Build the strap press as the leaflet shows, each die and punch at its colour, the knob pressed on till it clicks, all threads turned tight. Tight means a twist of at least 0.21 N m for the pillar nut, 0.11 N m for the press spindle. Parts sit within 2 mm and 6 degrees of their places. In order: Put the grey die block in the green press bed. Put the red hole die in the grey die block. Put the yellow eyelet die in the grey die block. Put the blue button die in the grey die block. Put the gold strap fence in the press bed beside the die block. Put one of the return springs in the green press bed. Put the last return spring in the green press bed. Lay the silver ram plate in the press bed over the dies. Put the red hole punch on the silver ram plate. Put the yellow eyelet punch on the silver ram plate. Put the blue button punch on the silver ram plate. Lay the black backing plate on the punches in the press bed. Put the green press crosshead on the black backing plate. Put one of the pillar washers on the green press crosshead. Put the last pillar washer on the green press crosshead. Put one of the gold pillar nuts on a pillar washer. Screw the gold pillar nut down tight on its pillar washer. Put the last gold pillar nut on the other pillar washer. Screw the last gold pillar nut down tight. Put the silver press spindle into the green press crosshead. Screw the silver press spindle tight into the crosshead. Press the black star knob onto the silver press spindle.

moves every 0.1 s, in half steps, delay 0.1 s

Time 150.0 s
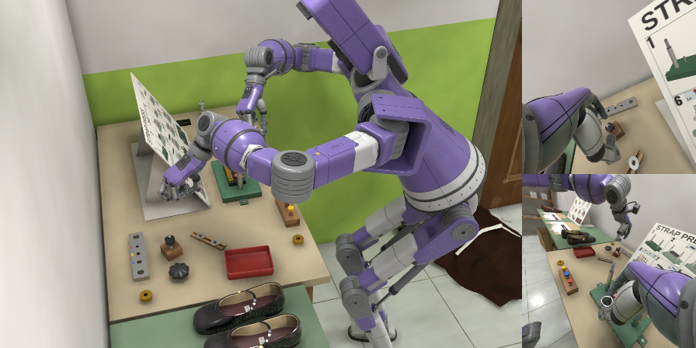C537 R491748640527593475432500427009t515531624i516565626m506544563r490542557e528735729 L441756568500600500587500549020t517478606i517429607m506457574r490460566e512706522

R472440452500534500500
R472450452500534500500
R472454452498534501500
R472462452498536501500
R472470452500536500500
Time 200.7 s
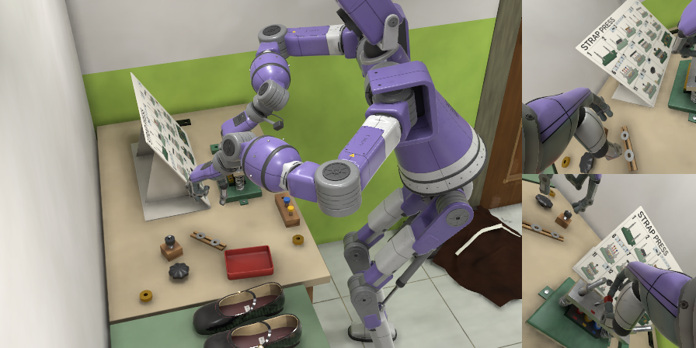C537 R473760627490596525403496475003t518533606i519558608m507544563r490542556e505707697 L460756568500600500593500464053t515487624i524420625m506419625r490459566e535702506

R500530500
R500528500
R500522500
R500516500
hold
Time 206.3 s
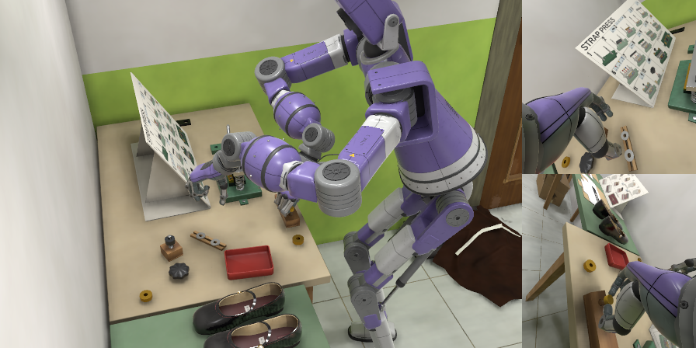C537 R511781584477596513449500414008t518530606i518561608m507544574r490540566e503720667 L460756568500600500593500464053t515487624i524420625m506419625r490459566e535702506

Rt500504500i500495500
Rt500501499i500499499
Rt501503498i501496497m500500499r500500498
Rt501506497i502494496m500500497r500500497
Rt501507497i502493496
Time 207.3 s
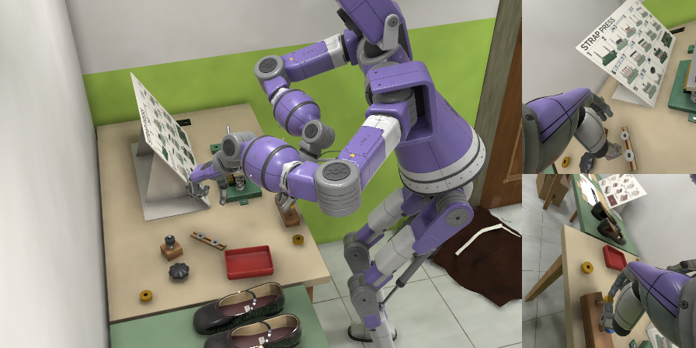C537 R511775584477596513449499414004t518533606i518559608m507544568r490540560e502717667 L460756568500600500593500464053t515487624i524420625m506419625r490459566e535702506

R482414521500510500500m500500497r500501497e486446517
R465414541500520500500e488446533
R450428559500528500500
R440440571500532500500m500501498r500501499
R435454578501536502500
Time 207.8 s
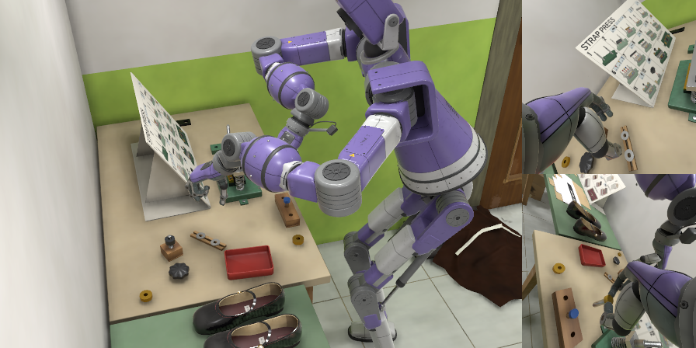C537 R501755596480597516434499425004t518533606i518559608m507544565r490541557e500705678 L460756568500600500593500464053t515487624i524420625m506419625r490459566e535702506

R434464581499538503500e507474567
R432474580499536503500m500500499r500501499e511478567
R430480581499538503500e515484565
R430490581501538502500e517490557
R431500583501538502500e519496551
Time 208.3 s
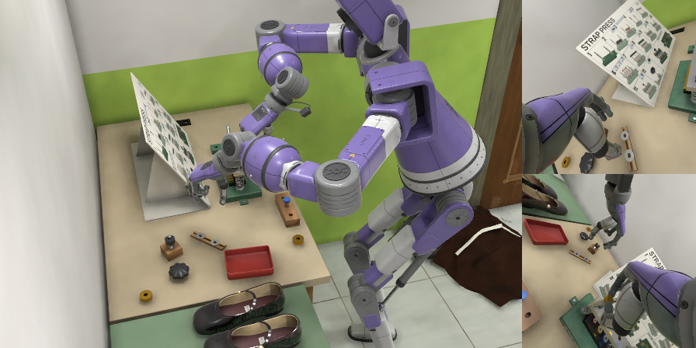C537 R484748618485596521412497452004t518533606i518559608m507545563r490543556e503700695 L460755568500600500593500464053t515487624i524420625m506419625r490459566e535702506

R434514579501536502500e519506549
R440528573499534503500e519516540
R457536551499524503500e514518526
R478538528501512502500
R493524508
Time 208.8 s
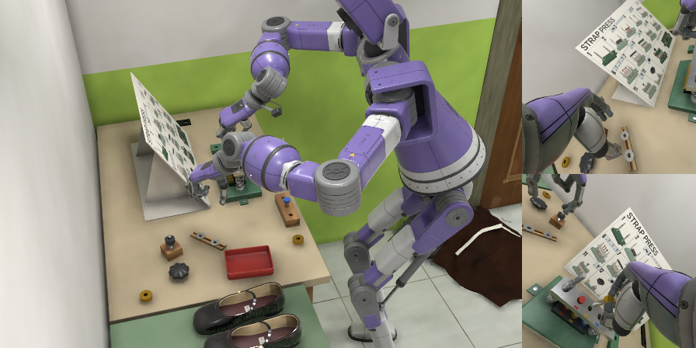C537 R471755634489596524403495475004t518533606i518559608m507545563r490543556e508704704 L460756568500600500593500464053t515487624i524420625m506419625r490459566e535701506

hold
hold
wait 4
R503502501
R503504501498500501500
R503508501
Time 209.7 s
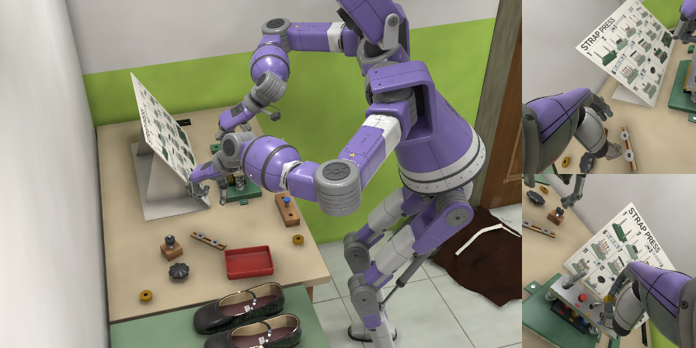C537 R471756634489596524403495475004t518533606i518559608m507545563r490543556e508705704 L460756568500600500593500464053t515487624i524420625m506419625r490459566e535701506

R501512502
R500514500
R500512500
R500508500
hold
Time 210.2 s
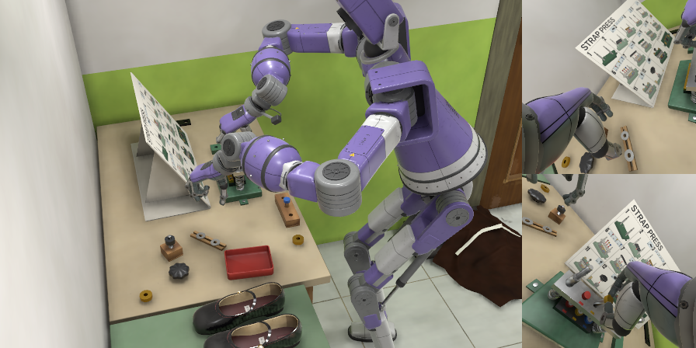C537 R471759634488596524403495475004t518533606i518559608m507545563r490543556e508707704 L460756568500600500593500464053t515487624i524420625m506419625r490459566e535701506

hold
hold
hold
R500512500
R500526500
R500530500
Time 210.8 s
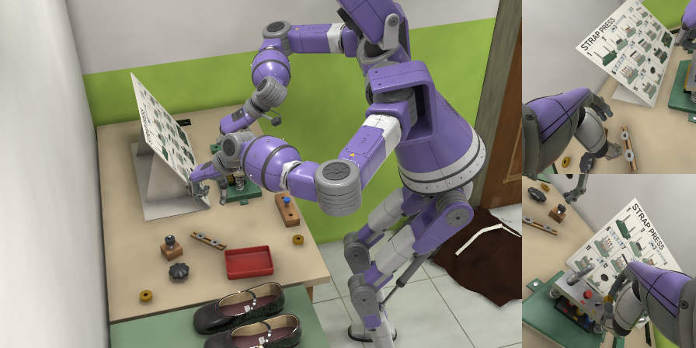C537 R471762634489596524403495475004t518533606i518559608m507545563r490543556e508708704 L460756568500600500593500464053t515487624i524420625m506419625r490459566e535701506

R500528500
R502522499
R500516500
R500508500
hold
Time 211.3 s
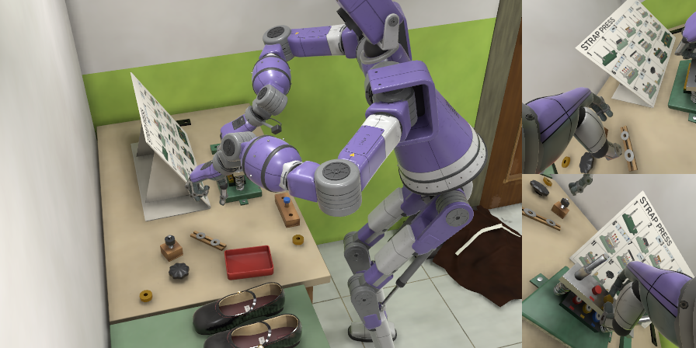C537 R471767634488596524403494475004t518533606i518559608m507545563r490543556e509711704 L460756568500600500593500464053t515487624i524420625m506419625r490459566e535701506

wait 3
Rt500503499i501495498
Rt500499500i500499500
Ri500501500
Rt500498500i500502500
Rt500498500i500502500
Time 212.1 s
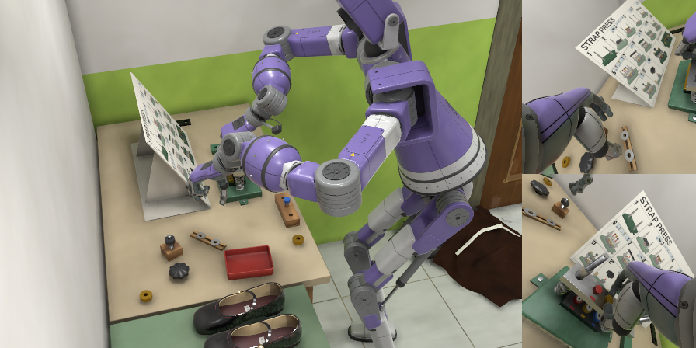C537 R471767634488596524403495475006t518531606i518561608m507545563r490543556e509711704 L460756568500600500593500464053t515487624i524420625m506419625r490459566e535701506

Rt500497501i500503500
Rt499492500i498510499m500499504r500499504
Rt499491500i498510499m500499506r500499505
Rt499491500i499506499m500500506r500499506
Rt499494500i500501500m500500506r500499506
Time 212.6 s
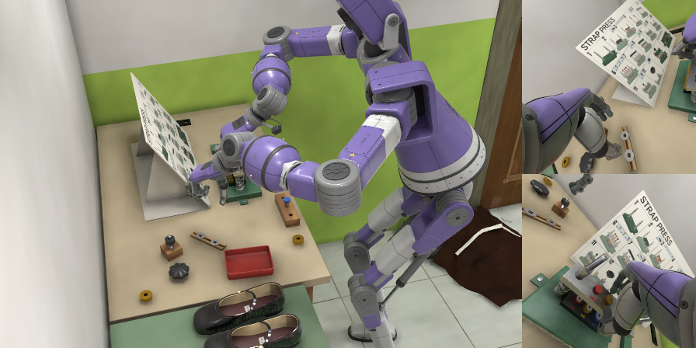C537 R471767634488596524403495475020t517522606i517571607m507544568r490541560e509711704 L460756568500600500593500464053t515487624i524420625m506419625r490459566e535701506

Ri500498500m500500505r500499505
Rt500502500m500499504
R501484497t501505500e496484500
R504454495500498500500t501505500r500500501
R515430485499494498500t500501500i500502500
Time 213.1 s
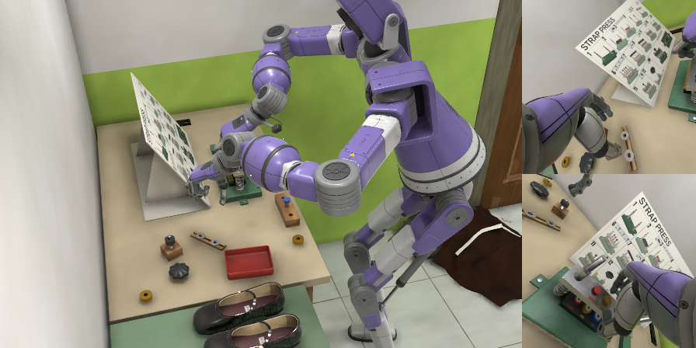C537 R472763634488596524403494475018t517523606i517569607m507543574r490540565e508708704 L460756568500600500593500464053t515487624i524420625m506419625r490459566e535701506

R530422470501488497500
R545432453501482497500e481462474
R559450436501478497500
R567474430501474497500
R571494425501472497500
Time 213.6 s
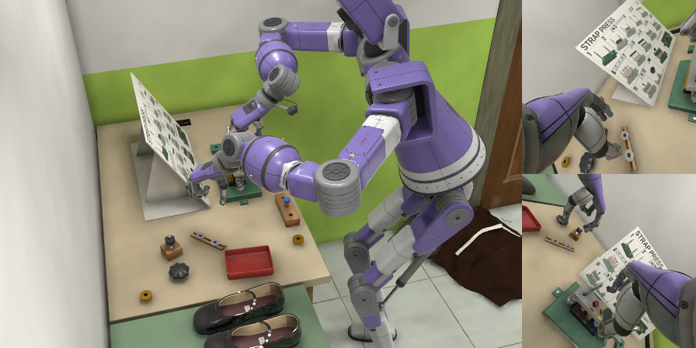C537 R484748620486597522409496458019t517523606i517571607m507543574r490540566e504701696 L460756568500600500593500464053t515487624i524420625m506419625r490459566e535702506

R570512428501472497500
R570526428503474496500e484514432
R568538432502474499500e489520429
R562550435502476499500e495530432
R554560444501478497500e501538443
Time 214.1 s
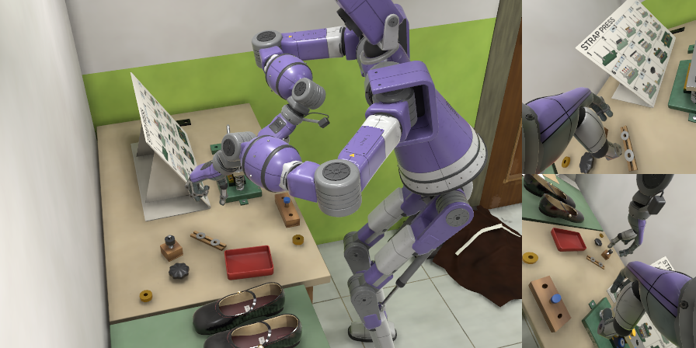C537 R502756602482596520422499437019t517523606i517571607m507543574r490540566e500706677 L460756568500600500593500464053t515487624i524420625m506419625r490459566e535702506

R546570455501482497500e505542454
R531568470499488498500e508540468
R516552483
R506530494500498500500
R504514498
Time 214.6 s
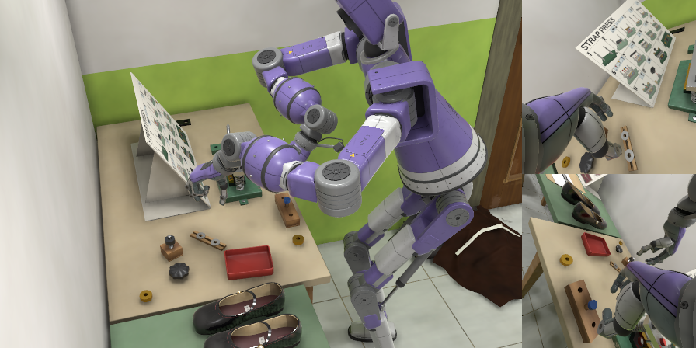C537 R509770594482596519428500430019t517523606i517571607m507543574r490540566e501715670 L460756568500600500593500464053t515487624i524420625m506419625r490459566e535702506

R500504500
hold
hold
hold
R498520501
R496540502
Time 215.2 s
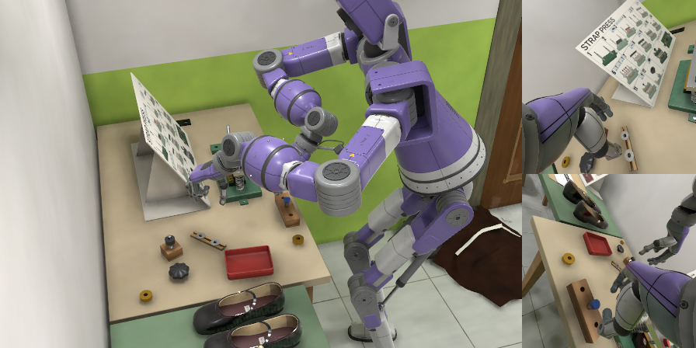C537 R509771594482596519428500430019t517523606i517571607m507543574r490540566e501715670 L460756568500600500593500464053t515487624i524420625m506419625r490459566e535702506

R498542501
R500530500t500503500i500497500
R500522500t501505500i501495500
R500522500
Ri501495500
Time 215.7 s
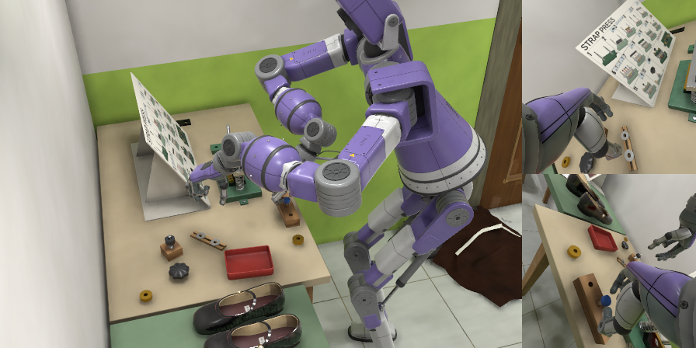C537 R509781594482596519428500430013t517526606i518567607m507543574r490540566e503721670 L460756568500600500593500464053t515487624i524420625m506419625r490459566e535702506

R500504500t500502500i500495500
hold
Rt500502500i500495500
Rt500503500i500495500
Rt500504500
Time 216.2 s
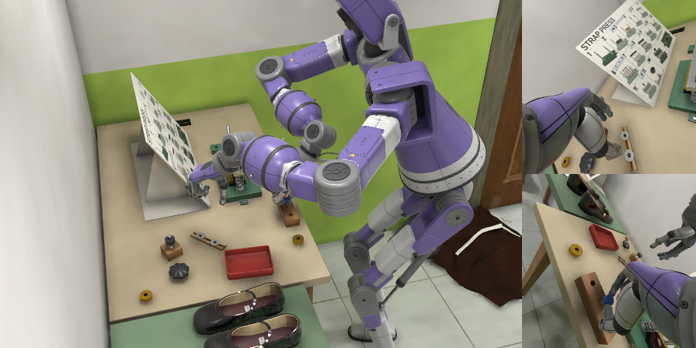C537 R509781594482596519428500430007t517529607i518560608m507543574r490540566e503721670 L460756568500600500593500464053t515487624i524420625m506419625r490459566e535702506

Rt500501499i500499499
Rt501503498i501497498m500500499r500500498
Rt501506497i501494496m500500497r500500497
hold
R500498500t500507497i501491496m500500497r500500497
